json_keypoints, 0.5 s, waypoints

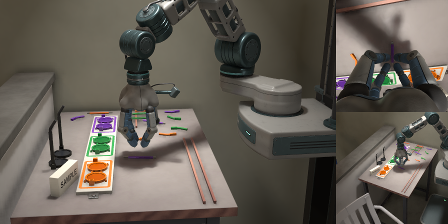R 485 104 56, 0 0 -100, 82 57 0, 20, tips 0 -20 158, 20 0 158, 0 19 157, -19 0 157. Base. Camera 540 1222 494, -11 -94 -31, -99 12 0
{"arm": {"points": [485.3, 103.7, 175.8, 469.3, 92.5, 55.8, 501.6, 115.2, 55.8], "thumb": [0.0, -19.6, 157.6], "index": [19.6, 0.0, 157.5], "middle": [0.0, 18.9, 157.3], "ring": [-19.5, 0.0, 157.2]}, "base": [0.0, 0.0, 0.000]}

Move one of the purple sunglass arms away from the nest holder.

{"arm": {"points": [485.2, 104.2, 136.4, 469.1, 92.8, 16.4, 501.4, 115.9, 16.4], "thumb": [0.0, -19.7, 157.6], "index": [19.2, 0.0, 157.6], "middle": [0.0, 19.2, 157.4], "ring": [-18.7, 0.0, 157.2]}, "base": [0.1, 0.0, 0.000]}
